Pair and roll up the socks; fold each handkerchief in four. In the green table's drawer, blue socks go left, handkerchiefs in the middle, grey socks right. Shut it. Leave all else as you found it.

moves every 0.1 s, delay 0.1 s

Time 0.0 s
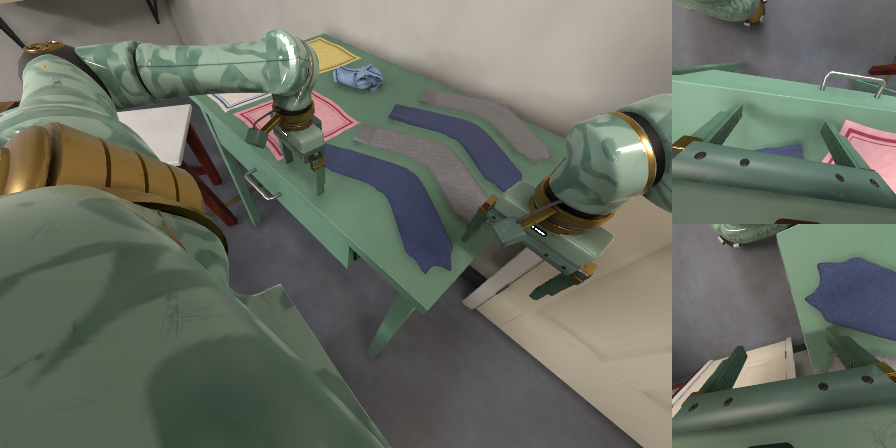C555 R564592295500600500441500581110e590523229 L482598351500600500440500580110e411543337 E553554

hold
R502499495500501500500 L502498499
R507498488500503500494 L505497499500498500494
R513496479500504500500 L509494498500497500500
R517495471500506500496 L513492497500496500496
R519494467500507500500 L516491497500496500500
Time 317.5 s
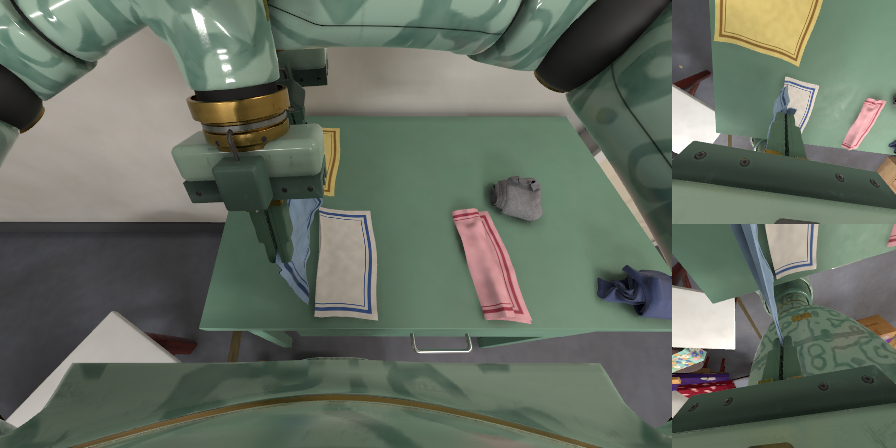C560 R484565277506591460600492499002e552525307 L485569331507600499600493499002e416534305 E500560

hold
R505502496500500502500 L504502499501499501500
R508504494500500503500 L507505496501500503500
R510508492499499505500 L509509494501500505500
R509512492499499505500 L508513493501500505500
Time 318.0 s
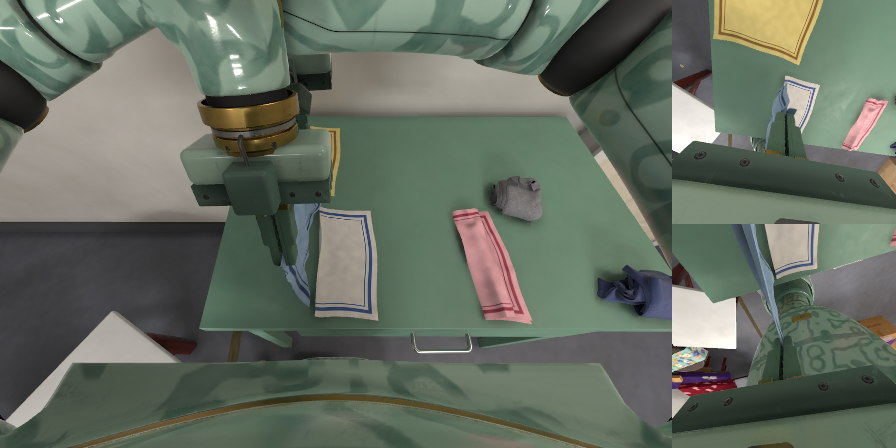C560 R486566275504591460600495499002e556528308 L487570329504600499600496499002e419534306 E500560

R503516494500500505500 L503518495501500505500
R496519496500500506500 L496520498501500505500
R490518498500499507500 L489517500501500506500
R486516498500499508500 L484515501501500507500
R482514498500500508500 L482514501501500508500
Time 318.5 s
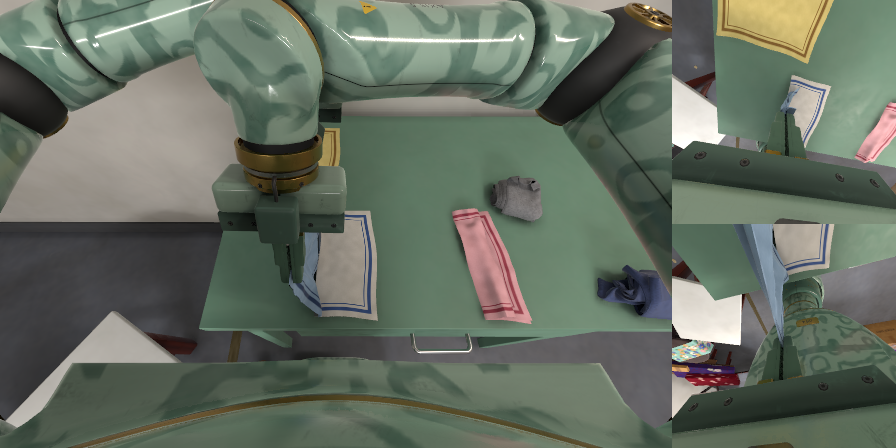C560 R485575274494591459600506499002e559536308 L485580327494600499600506499002e420537306 E500560

R480513499500500508500 L480513501501500508500
R481513499500499508500 L480513501501500507500
R483514498500499507500 L482514501501500506500
R483515498500500506500 L483515501501500506500
R483516499500500506500 L483515501501500506500
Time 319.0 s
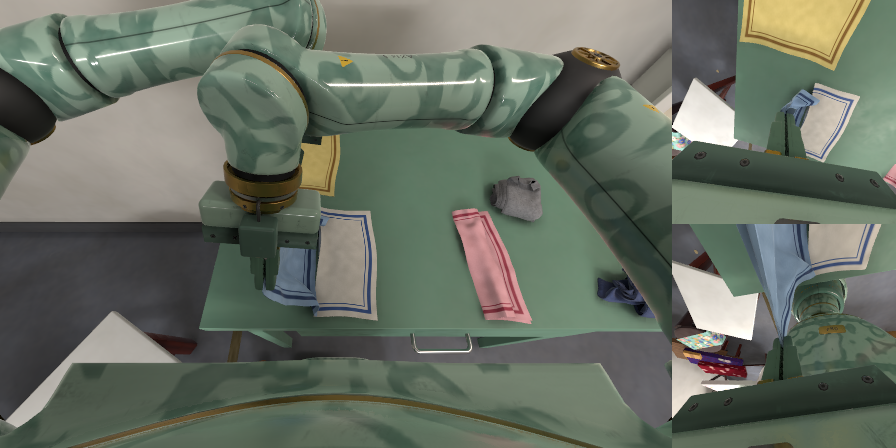C560 R476582274484590459599517499002e556543308 L476587327483598500598517499002e417538305 E500560

R484516499500500507500 L483515501501500506500
R484516498500500507500 L483515501501500506500
R484515498501499506500 L483515501501500506500
R483515498501499505500 L483515500501500505500
R483515498500500505500 L483514501501500505500
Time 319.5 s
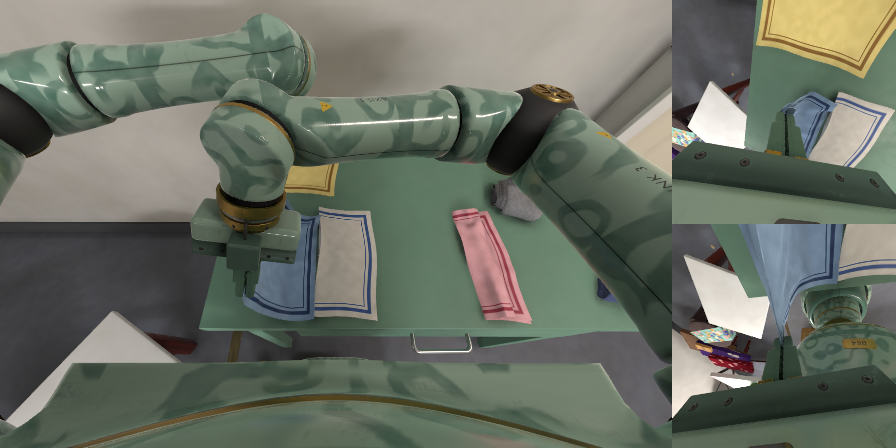C560 R466591274474588460596528499002e551552306 L466596327471596500596528499002e413542304 E500560

R483515498500500505500 L483515501500500505500
R484515499500499505500 L483515501501500504500
R485515499500499505500 L483514501501500504500
R487512498501499505500 L487511501501500504500
R491509498501500504500 L491508501501500503500
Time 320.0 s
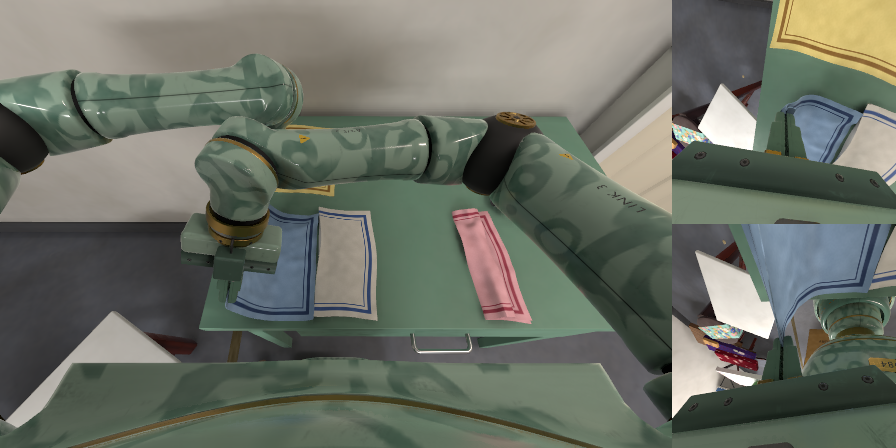C560 R457599274468585459594535499002e547558304 L457604327464593500593536499002e409546302 E500560

R496505499 L495504501
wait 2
L500499501
hold
R503502498500499501500 L503501501
R507504498 L507503502501500501500
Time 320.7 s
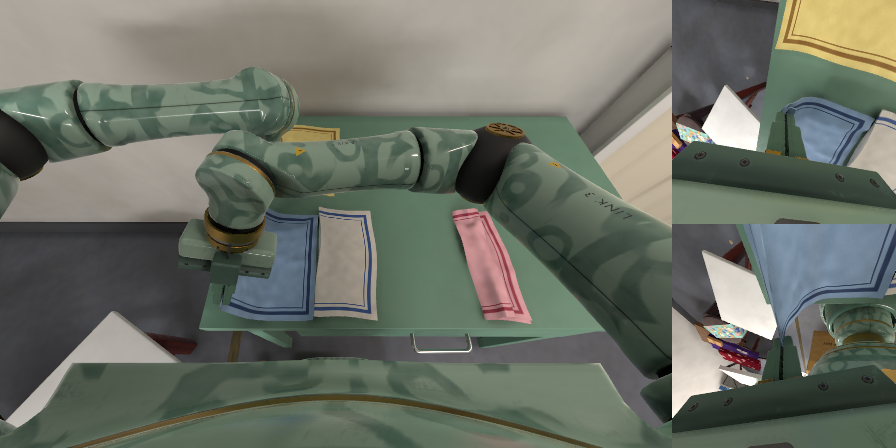C560 R455601274465585460593537499002e547560303 L456605327463593500593537499002e409547302 E500560

R513507498500499502500 L512505502501500502500
R517508498 L515506502500500502500
R520508498500499502500 L517506501500500502500
R520507498500499503500 L517505501501500502500
R520507497 L517505501
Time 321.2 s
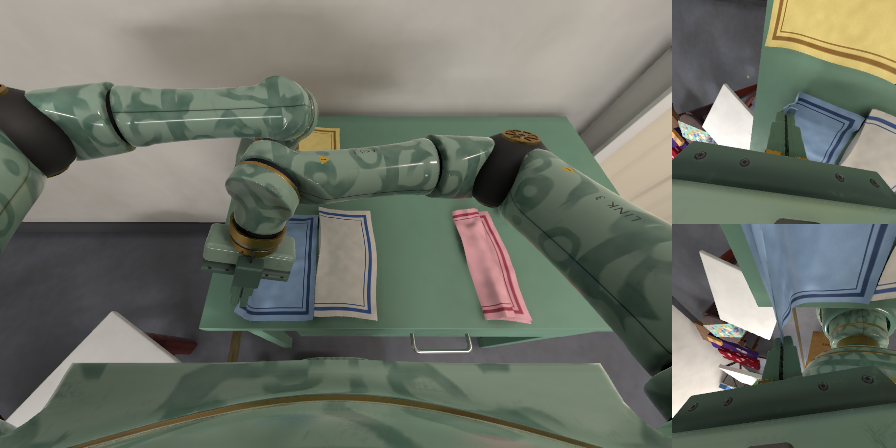C560 R462604274464584460592539499002e554562303 L462608328460592499592540499002e416548304 E500560

R520508497500498502500 L516505501501500502500
R519509498500498502500 L515506501e518507503
R518510498499499502500 L515508501501500502500e517509502
R517512497499499502500 L514510501
R516514497500499502500 L514510501501499502500
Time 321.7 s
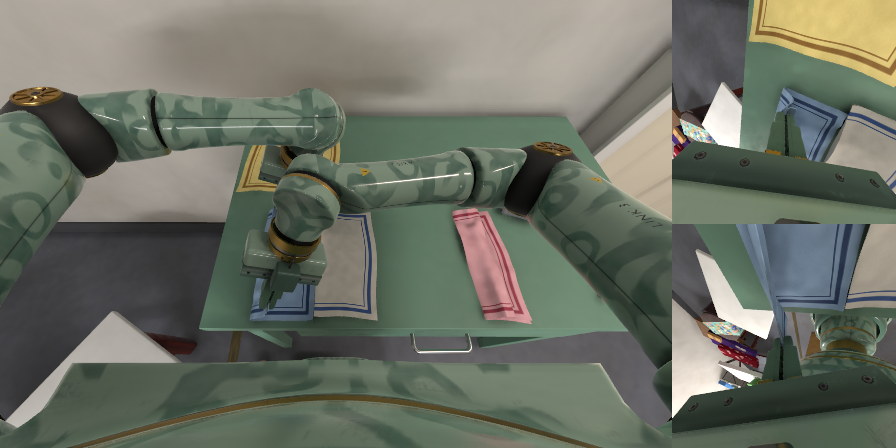C560 R472609274461582459590543499002e567567302 L471612327457590499590543500002e427551306 E500560

R515515498500499502500 L512511500
R514516498500499502500 L511513500501500502500
R511517498 L509513501
R510517498500499501500 L508514501
R509518498500499502500 L507514501501500500500
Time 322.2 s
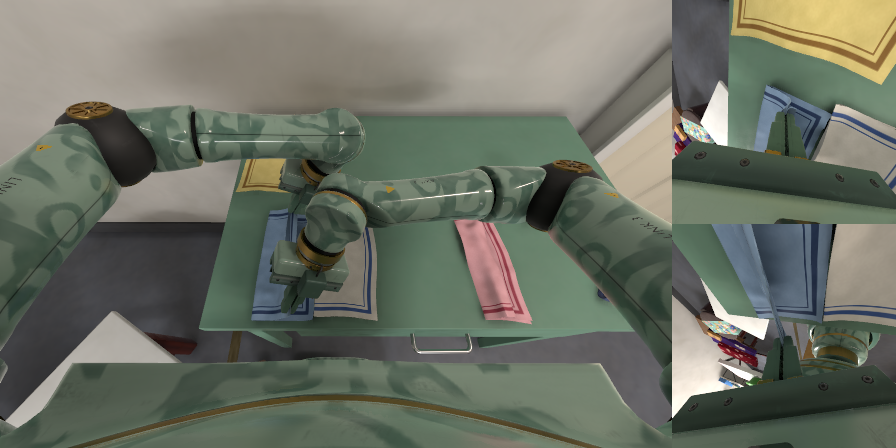C560 R479618274459581459589545500002e575571298 L476619327454589499589546500002e434556306 E500560

R508519498 L506515501501500501500
R507517498 L505513501
R505513498 L503510500
R502507498501499501500
L500501501
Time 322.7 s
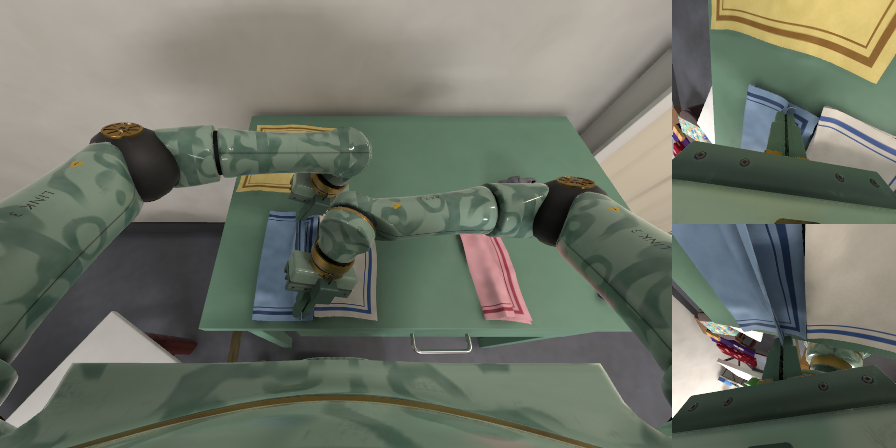C560 R482626274458581459589546500002e578575296 L479626327453588499588547500002e438561305 E500560

hold
R501500498500499500500
hold
hold
R503500498 L502499501
R506500498500499501510 L505500501501500500510
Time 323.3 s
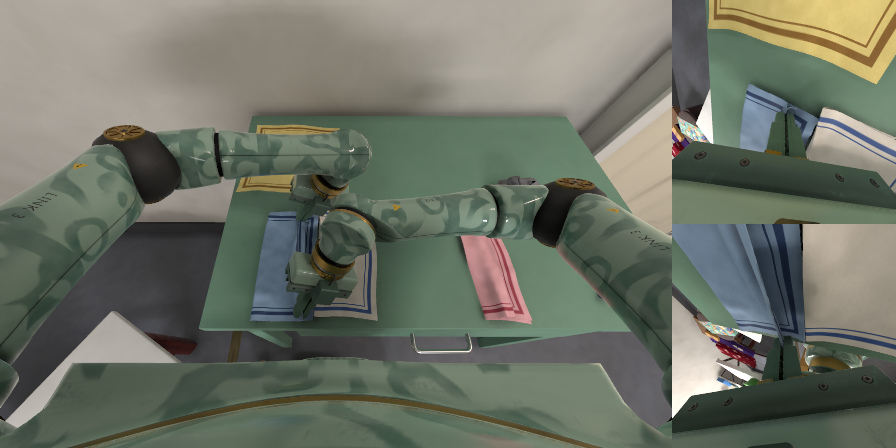C560 R482626274458581459589546500002e578575296 L479626327453588499588547500002e438561304 E500560

R506500498500499501507 L505500501501500500507
L503499500500500500512
R502499500500500500506 L502498499
hold
R501499500
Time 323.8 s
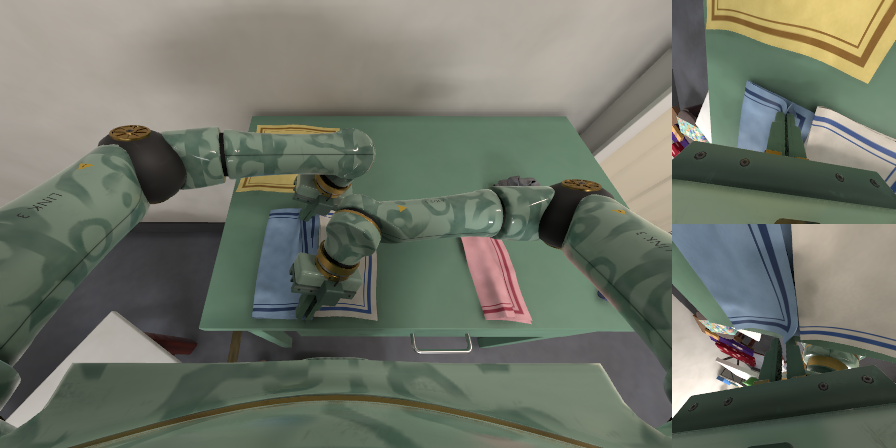C560 R484626273458580458588547501008e580575295 L481626328453588499588547501007e440561304 E500560

L500499500
hold
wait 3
R505498500500500499500 L506499499
R510497499500500498500 L511497499500500498500
R514493499501500495500 L513492500501500495500
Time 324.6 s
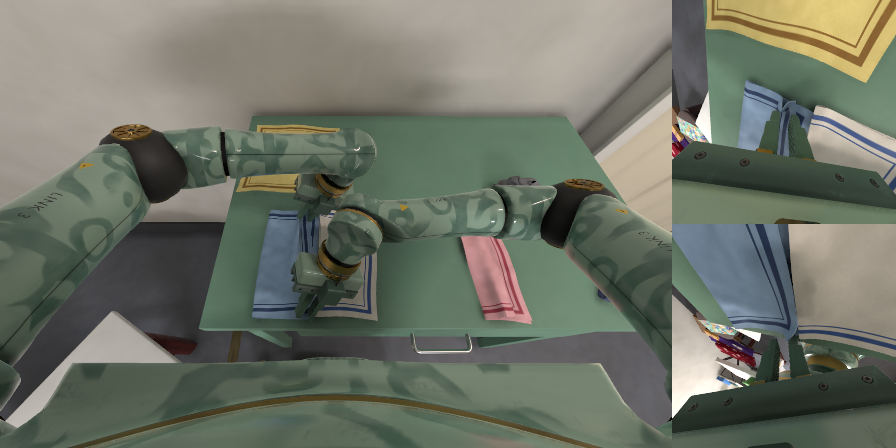C560 R486626274458581458589546501014e581574295 L482626328453588499588547501014e442561305 E500560

R516486500501499492506 L512485500501499492506
R515476500500499487500 L508474500500499487500
R513469500501498485503 L504467500500498485507
R511470504504495488500 L499470502501492488500
R511475511507492493500 L495477505501486493500
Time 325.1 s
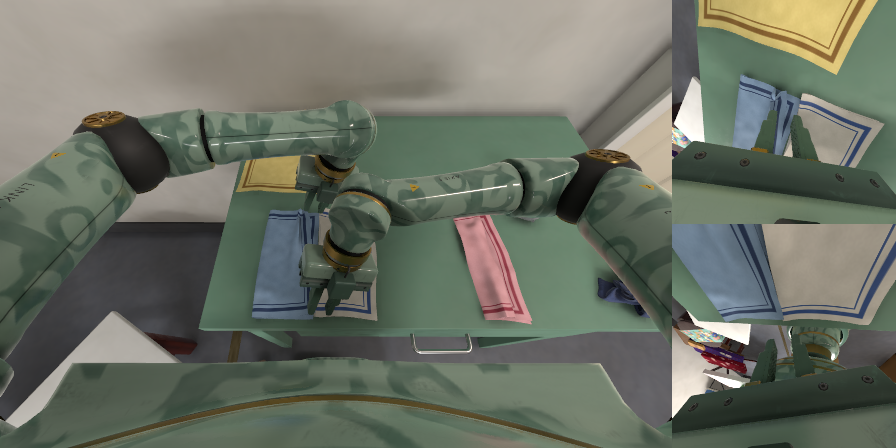C560 R493614274475588460596529504021e579560302 L487614328472596499596528504021e432555306 E500560

R511480521508489496500 L488483509500483497500
R511483529509488498500 L482485514500482498500
R510486536509489498500 L477488518501482498500e482493498
R511487541509489498503 L474488520501482497503e480495497
R510487542509489498500 L473489519501482497500
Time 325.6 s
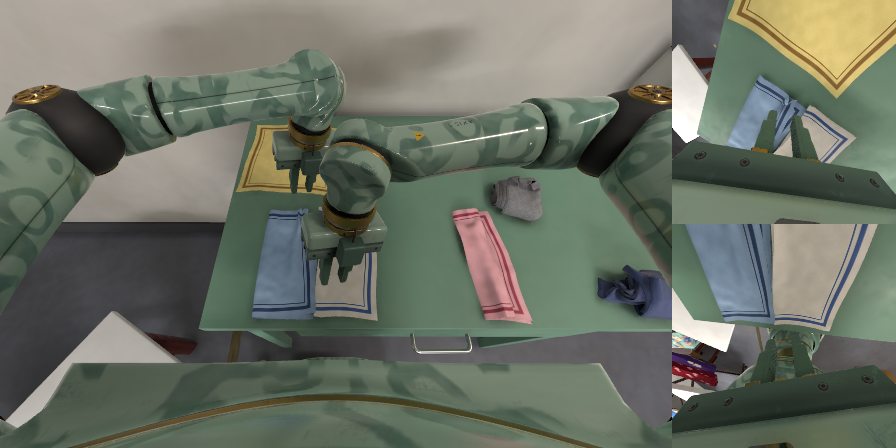C560 R499605289487595471594521526021e578545306 L478606335480598493591521535023e423549306 E500560

R508487541509489498500 L475488519501482498500
R505487538509488500500 L478488517501483498500
R504487535509486502500 L480487516502484498500
R502487533508485503500 L481487514502485499500
R501487533507484504503 L482487514502485499503
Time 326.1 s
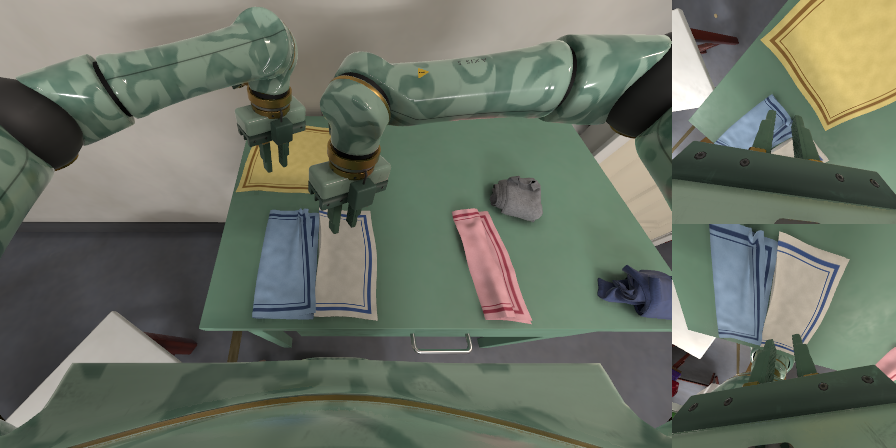C560 R502598309492598484585515550024e578534306 L466599344487599491576516563024e415545304 E500560

R500488532507484505500 L482488514502485499500
R500488532507484505500 L482487514503486499500
R499488532506484505500 L483487513503486499500
R498488532506484505500 L483487512503486499500
R497488531507484505500 L483488513503486499500
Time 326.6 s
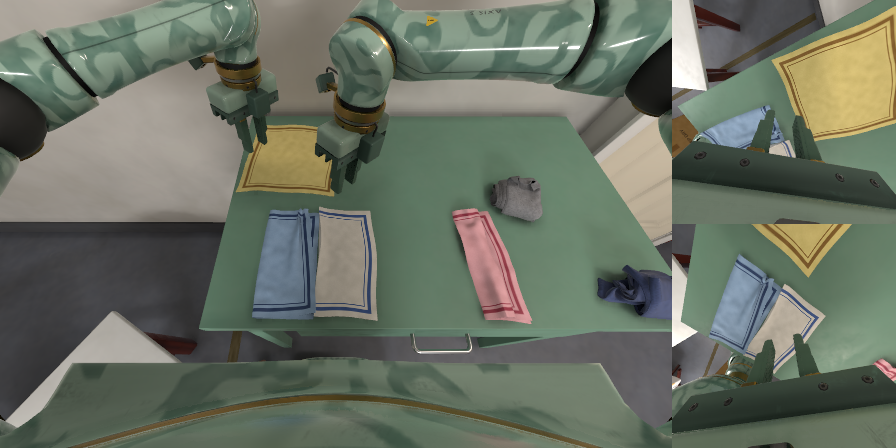C560 R502592325487599491567515573027e578530306 L457593351492599492559511580027e411541303 E500560

R497488531507483505500 L484487513503486499503
R496488531507483505500 L484488512502485499500
R495489532507484506503 L483488512502485498500
R494490532507484506500 L484488512503486498500
R493490531507483505500 L484488512503486499500
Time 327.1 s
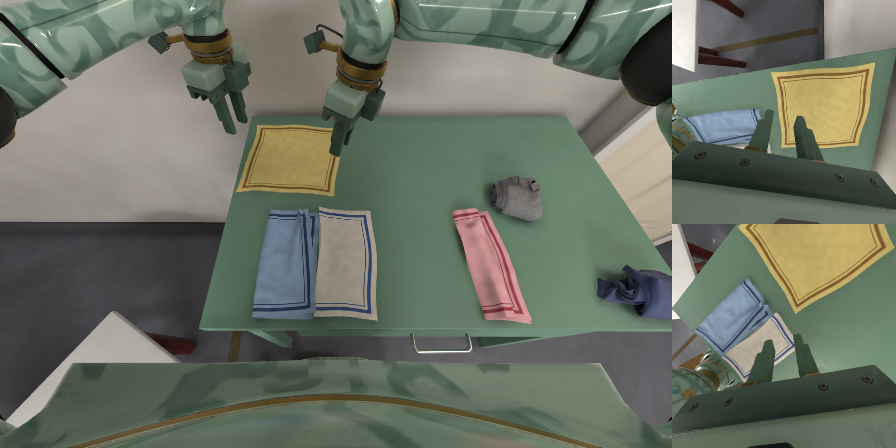C560 R500585344478598499537510592030e573527307 L447586359497600495533505594030e407537302 E500560

R492490531507483505500 L485488511503486499500
R491491530506485505500 L486488510502486499500
R492493524505487504500 L488490509502488499500
R494495517504491503500 L492494506502492500500
R497497509503495502500 L496496502501496500500
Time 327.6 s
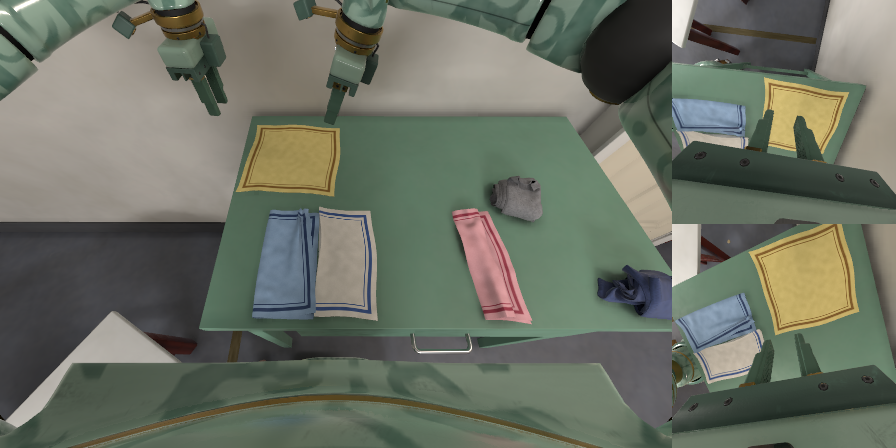C560 R496581359470595501510502599030e564528308 L440581364500600499509501600030e406534301 E500560

L499498500
hold
hold
hold
hold
R500504499e500504501 L500504500e499507501
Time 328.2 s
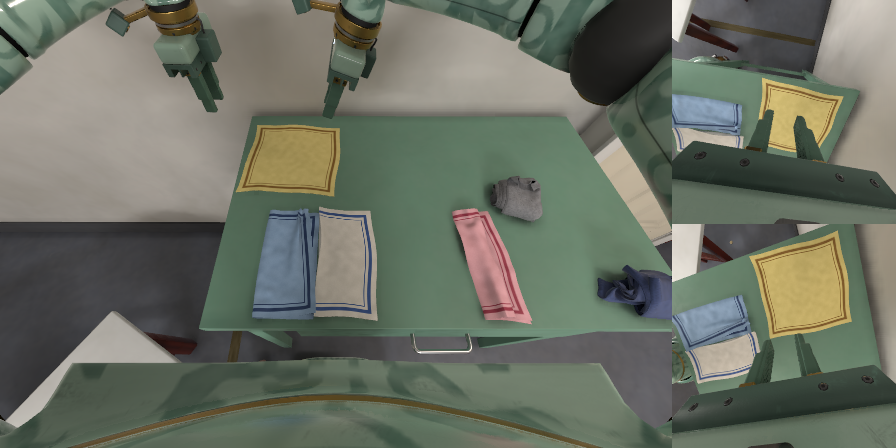C560 R496580361469595502507500600030e564528308 L439580365500600500507500600030e406533301 E500560

R500512500e502511504 L500512500e498517503
R501521501499500500500e504518506 L500521500e496525504
R501526501e505521507 L500526501e495527505
R500524500e505521507 L500524500e495525505
R499519498e505518507 L500519499500500500500e495521504
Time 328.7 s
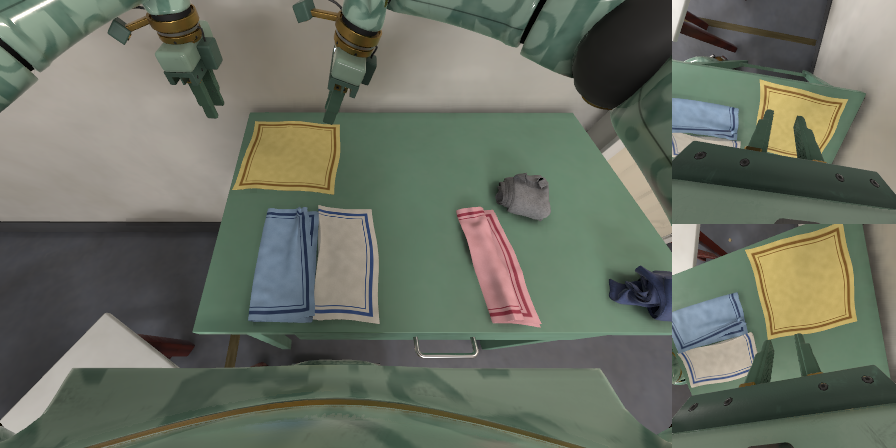C560 R496583358469595501507501600030e566530307 L440583362500600499507501600030e403538299 E500560

R500517498e505517507 L500517499e495520504
R501516500e505517507 L500516499e495519505
R500517500e505518507 L500517499e494519505
R499518499e505519507 L500518500e494519505
R500518499e506519508 L500518499e494520505
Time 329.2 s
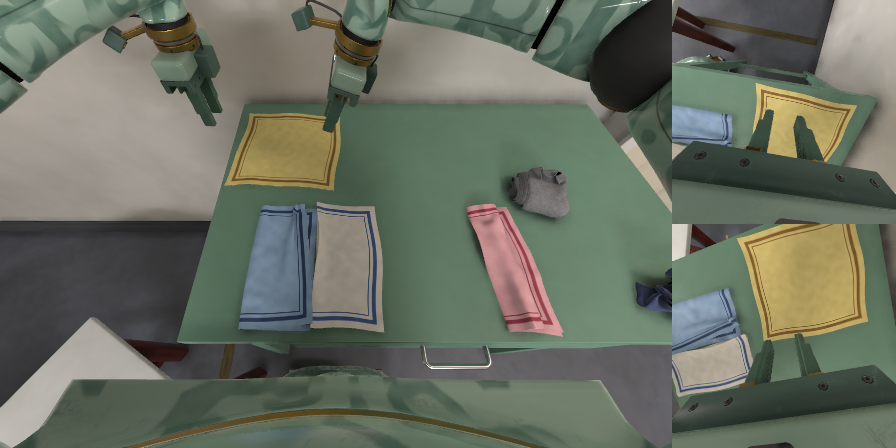C560 R496583353469595501507501600030e569530306 L439583357500600499507501600030e400539297 E500560

R501518499e506519508 L500518499e493520505
R500516498e506518508 L500516499e493519505
R500510498e506515507 L500510499e493515505
R500503498501500500500 L500503498
hold
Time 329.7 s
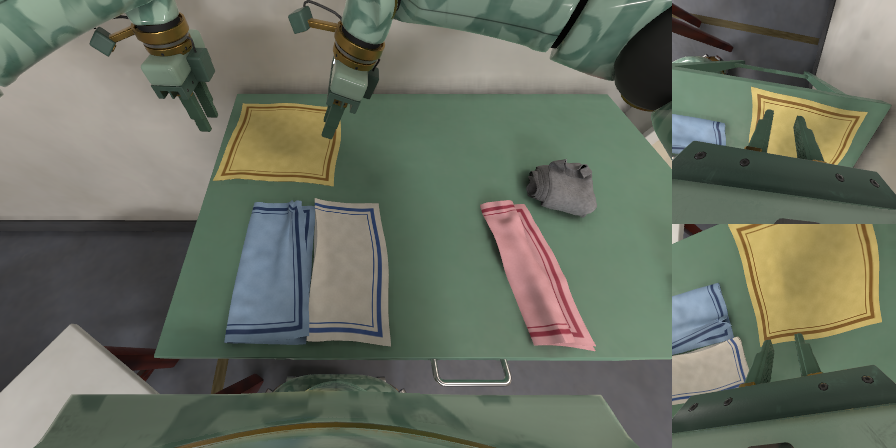C560 R496579346469595502507501600030e573526303 L439579351500600500507500600030e397536293 E500560

L501497498
R500501499
L500501500500500500500
R500501501 L500501501
R501506506 L501506506
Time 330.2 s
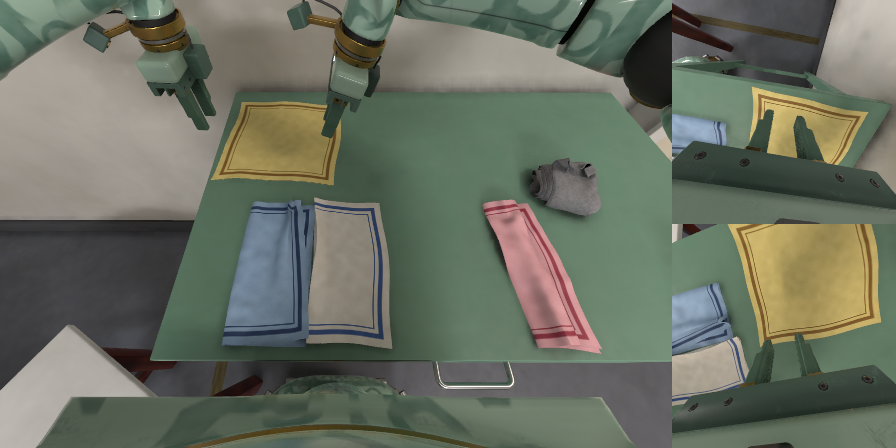C560 R496579347469595502507500600030e572526303 L439579350500600500508500600030e397535293 E500560

R501514514500500501500 L503514513
R502523524500499502500 L504523521500499500500
R503527529500499503500 L504528526
R502526526500499503500 L504528523501499500500
R501523521501499503500 L504525518501498500500
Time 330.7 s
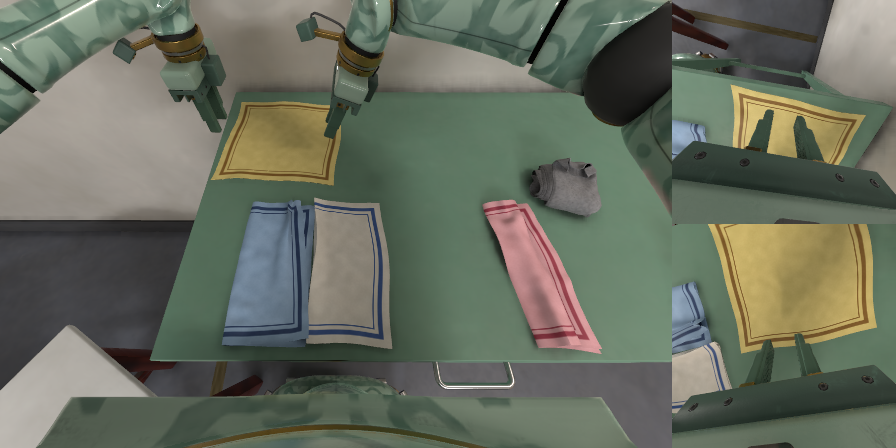C560 R497590357466594501506501600030e566534305 L441589360500600499506501600030e407542298 E500560

R500520513501499503500 L502521512
R500516506 L501518506
R500513502 L500514501
R500511500 L500511499
R500507499 L500508499
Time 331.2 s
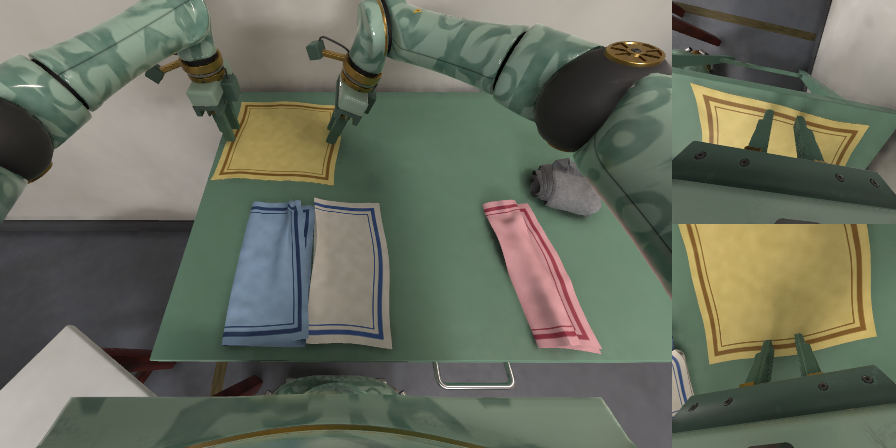C560 R497599362463593501505501600030e562541305 L442600365500600499505501600030e411547299 E500560

R500504499 L500505500501500500500
hold
hold
R500502500500500500492 L500503500500500500493
hold
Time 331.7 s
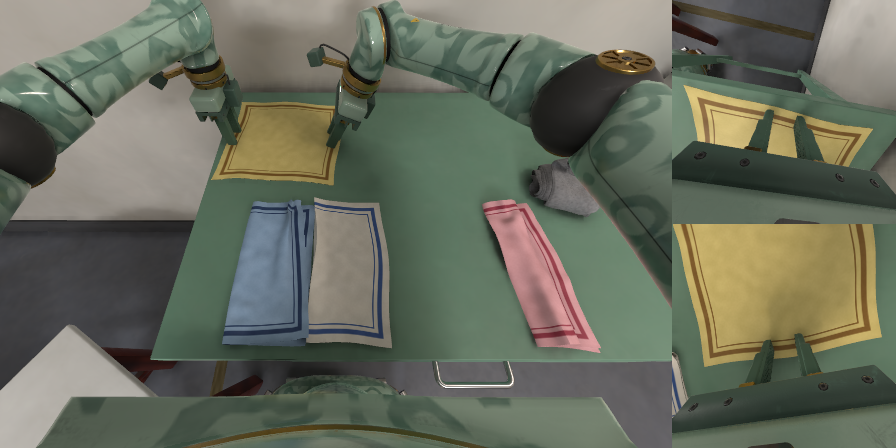C560 R497600363463593502505500600028e562541305 L442601365500600501505499600030e411548299 E500560

hold
hold
R500502500499500500495 L500503499500499500494
hold
R500502500500500500500
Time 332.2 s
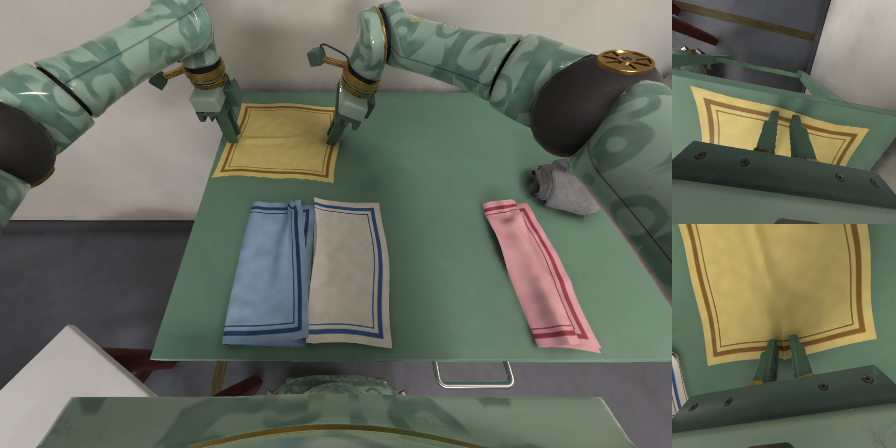C560 R497600363463593501505501600018e562541305 L442601365500600501504499600017e411548299 E500560

R500502500500500500493 L500503500499500500493
hold
hold
R500502499
R500502499500500500495 L499503500500500500494
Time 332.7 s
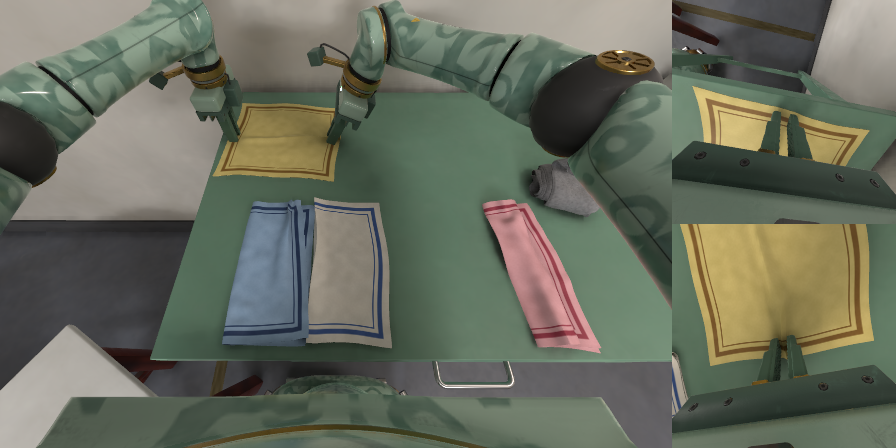C560 R497600363462593502505500600011e562541305 L442601365500600500504500600011e411548299 E500560

R500502500500500500495 L500503500500500500494
hold
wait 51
L499499499
L499496500500501500533
L500496502
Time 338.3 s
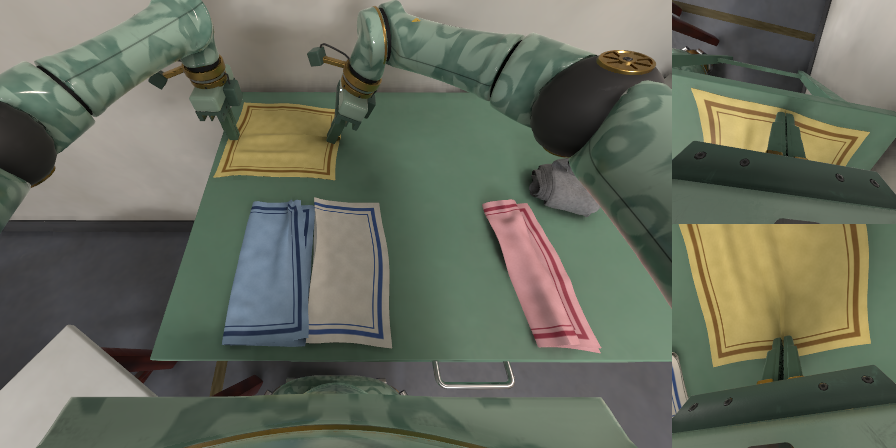C560 R497600362462593501505500600003e562541305 L442600365500600500505500600006e411547299 E500560

L501497503499502500500
L500501503
L500504501
L500505500
L500505500
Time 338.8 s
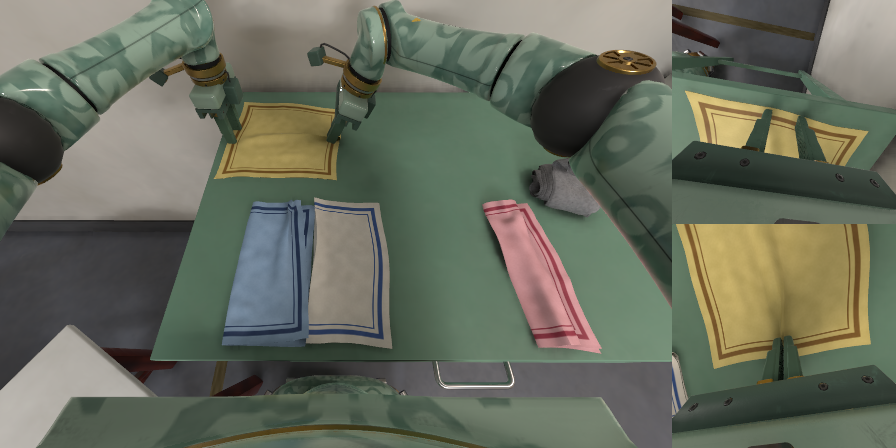C560 R497600362462593501505500600003e562541305 L442601366500600500507501600034e413547300 E500560

hold
hold
L500504499499500500493
hold
hold
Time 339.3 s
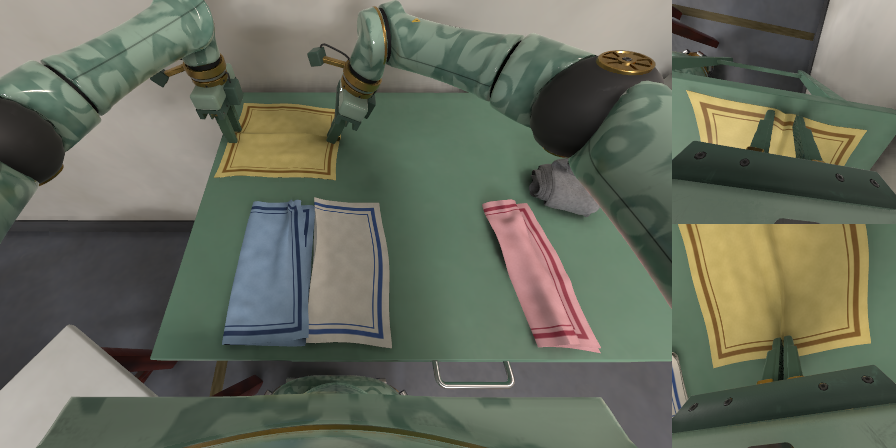C560 R497600363462593502505500600003e562541305 L442601366500600500507500600027e413547300 E500560

hold
L500504499500500500495
hold
hold
hold
L500504499499500500495
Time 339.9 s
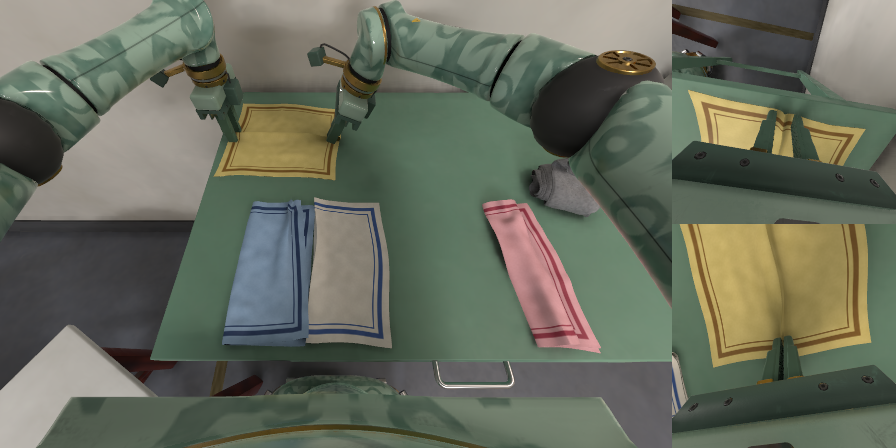C560 R497600363462593502505500600003e562541305 L442601366500600500507500600022e412547300 E500560

hold
hold
hold
L500504499499500500494
hold
hold
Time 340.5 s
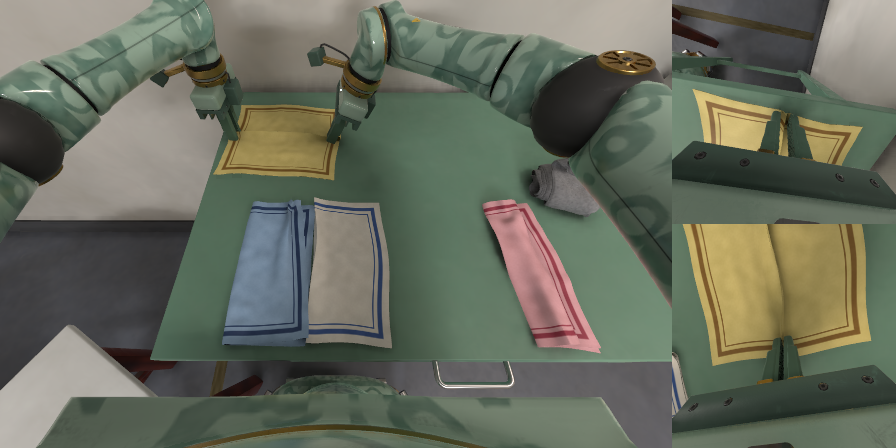C560 R497600363462593502505500600003e562541305 L442601366500600500507500600012e413547300 E500560

hold
L500504499500500500494
L500504499500500500494
hold
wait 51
R500495500 L500496499
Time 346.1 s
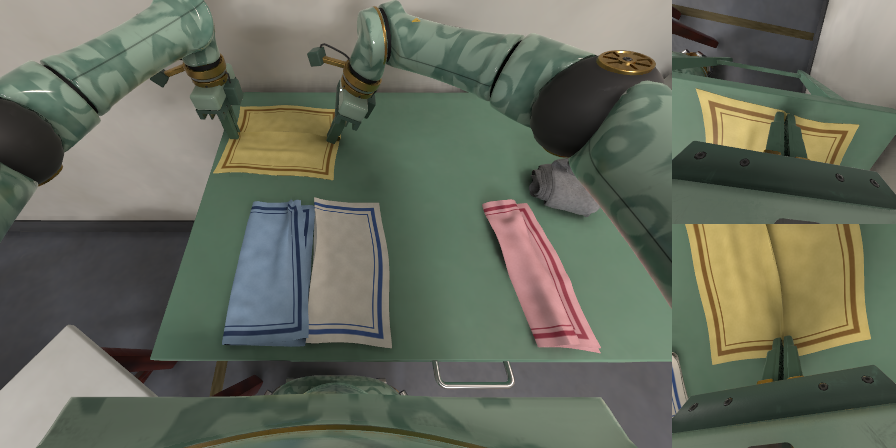C560 R497600363462593502505500600003e562541305 L442601366500600500507500600003e413548300 E500560

R501486500500501499500 L500487500
R500474499500502499500 L500474500
R500466498500503500500 L501464499
R502462495500504499500 L501461497501502500500
R504462491499504498500 L503460496501504500500
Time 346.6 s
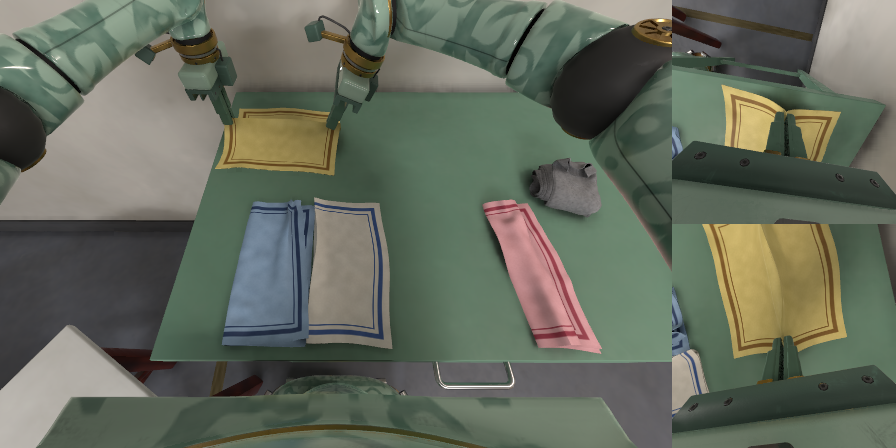C560 R497586362464593503509500600003e565533305 L442587366500600500508500600003e411540300 E500560

R506463486500505498500 L506462493500506500500
R507464481500505498500 L508464492499506500500
R509471478499506497500 L510471492499506500500
R509479476499508497500 L512479493500507499500
R510487475500511497500 L515487493501511499500
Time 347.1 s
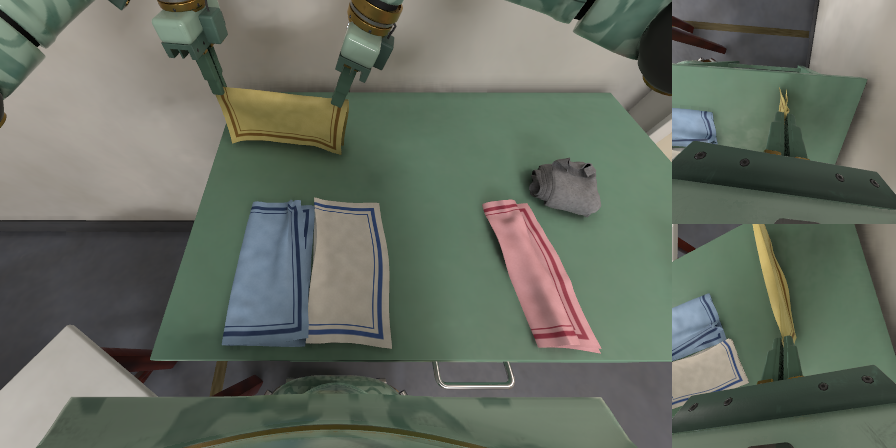C560 R501570352468595507520500598003e575521302 L447570362500600501519499598003e411532300 E500560

R512491472500514497500 L518490493502515499500
R513493468500516496500 L522493493502516499500
R514494465500517496500 L526494494502516499500
R515495464499516496500 L529495494502516499500
R516496463499516496500 L531495494502516498500
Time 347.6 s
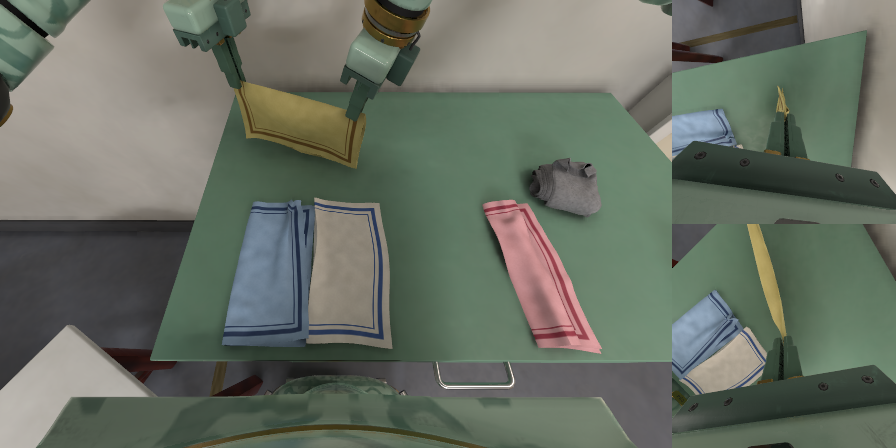C560 R507566337477596515545497589003e585516299 L458566359502600504544496590003e414531301 E500560

R516497462500516496500 L533496493502516498500
R516497463500516496500 L534496493502516499500
R514498466500516496500 L533497493502516499500
R513499468499516496500 L533498493502516498500
R511499472499516496500 L532499492502515498500
